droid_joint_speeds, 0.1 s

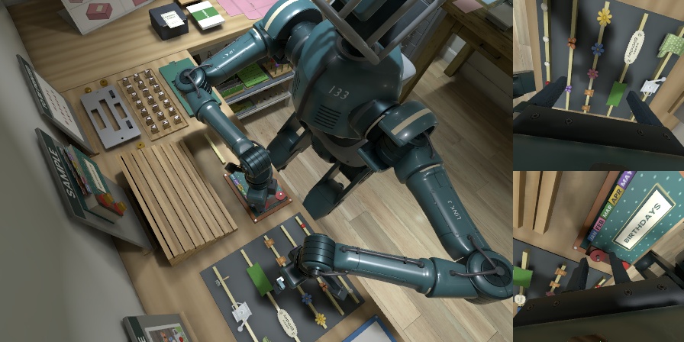R joints 72 5 -87 101 -100 85 141, 310 94 61, -14 15 -98, -72 -69 0, 38. L joints 101 75 -107 122 89 -83 -44, 369 322 111, 0 0 -100, 100 -1 0, 110. Torso joints 368. Base. Camera 609 367 936, -33 -37 -87, -83 55 9

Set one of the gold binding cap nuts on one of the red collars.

[0.08, 0.68, 0.04, 0.69, 0.28, 0.16, -0.97, 0.65, 0.00, -0.01, 0.00, 0.00, 0.00, 0.00, 0.01, 0.00, 0.000, 0.000, 0.000, 0.00]
